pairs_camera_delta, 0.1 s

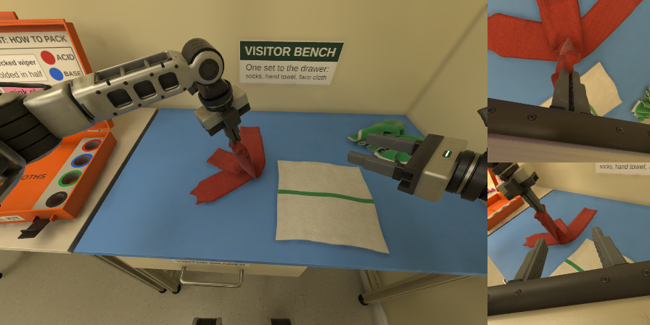R 229 -27 365, -64 -32 70, 75 -49 45, 64. L -23 -64 507, 23 53 82, 79 -59 16, 3. Base. Head 0 48. Camera 1293, 0 -67 -74

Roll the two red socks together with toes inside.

R: position x=+0 y=+0 z=+0 rotation rx=-0.1 ry=+0.1 rz=+0.0 | L: position x=-26 y=+43 z=+25 rotation rx=-1.8 ry=-1.7 rz=+1.9 grip=-3 | base forward=+0 left=+0 turn_left=+0.0
